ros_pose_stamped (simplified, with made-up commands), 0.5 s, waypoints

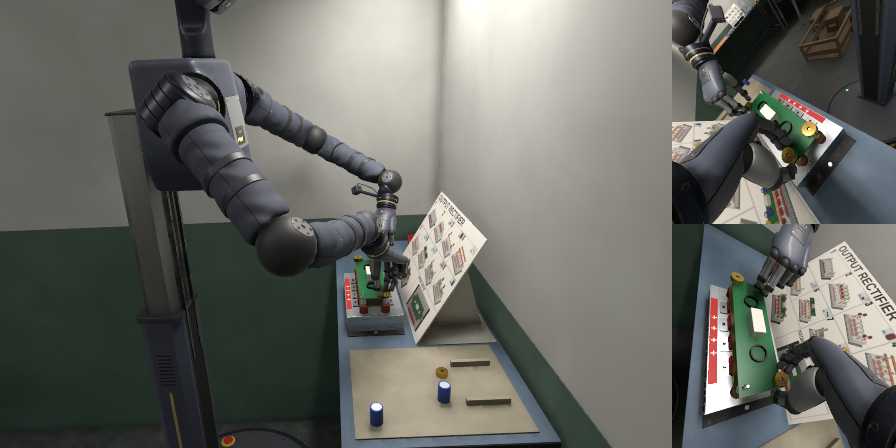R 451 -32 959, 0 -2 -100, 58 81 -1, 29, tips 15 25 124, 24 69 125, 6 69 125, -10 41 60, -22 40 55. L 447 185 961, 0 1 -100, 31 95 1, 29, tips 15 -25 124, 24 -69 125, 6 -69 125, -10 -40 61, -22 -40 55. Base. Camera 369 -1039 1475, -3 95 -32, 100 2 -4
right_pose: {position: {x: 0.4506, y: -0.0321, z: 0.9593}, orientation: {x: 0.306, y: 0.952, z: -0.007, w: 0.004}}
right_gripper: {position: 0.0291}
right_thumb: {thumb_x: 0.0150, thumb_y: 0.0250, thumb_z: 0.1240}
right_index: {index_x: 0.0239, index_y: 0.0690, index_z: 0.1253}
right_middle: {middle_x: 0.0065, middle_y: 0.0692, middle_z: 0.1254}
right_ring: {ring_x: -0.0103, ring_y: 0.0409, ring_z: 0.0603}
right_little: {little_x: -0.0220, little_y: 0.0402, little_z: 0.0549}
left_pose: {position: {x: 0.4467, y: 0.1849, z: 0.9614}, orientation: {x: -0.158, y: -0.987, z: -0.005, w: 0.001}}
left_gripper: {position: 0.0287}
left_thumb: {thumb_x: 0.0148, thumb_y: -0.0253, thumb_z: 0.1238}
left_index: {index_x: 0.0238, index_y: -0.0691, index_z: 0.1255}
left_middle: {middle_x: 0.0063, middle_y: -0.0689, middle_z: 0.1252}
left_ring: {ring_x: -0.0097, ring_y: -0.0404, ring_z: 0.0614}
left_little: {little_x: -0.0219, little_y: -0.0404, little_z: 0.0547}
base: {forward: 0.0000, left: 0.0000, turn_left: 0.000}

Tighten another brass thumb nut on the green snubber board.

right_pose: {position: {x: 0.4530, y: -0.0340, z: 0.9595}, orientation: {x: -0.038, y: 0.999, z: -0.001, w: 0.001}}
right_gripper: {position: 0.0297}
right_thumb: {thumb_x: 0.0151, thumb_y: 0.0247, thumb_z: 0.1240}
right_index: {index_x: 0.0234, index_y: 0.0695, index_z: 0.1253}
right_middle: {middle_x: 0.0065, middle_y: 0.0691, middle_z: 0.1254}
right_ring: {ring_x: -0.0104, ring_y: 0.0398, ring_z: 0.0651}
right_little: {little_x: -0.0209, little_y: 0.0389, little_z: 0.0583}
left_pose: {position: {x: 0.4458, y: 0.1845, z: 0.9609}, orientation: {x: 0.175, y: -0.985, z: -0.003, w: 0.000}}
left_gripper: {position: 0.0296}
left_thumb: {thumb_x: 0.0149, thumb_y: -0.0243, thumb_z: 0.1248}
left_index: {index_x: 0.0238, index_y: -0.0693, index_z: 0.1255}
left_middle: {middle_x: 0.0063, middle_y: -0.0692, middle_z: 0.1252}
left_ring: {ring_x: -0.0097, ring_y: -0.0404, ring_z: 0.0646}
left_little: {little_x: -0.0212, little_y: -0.0395, little_z: 0.0591}
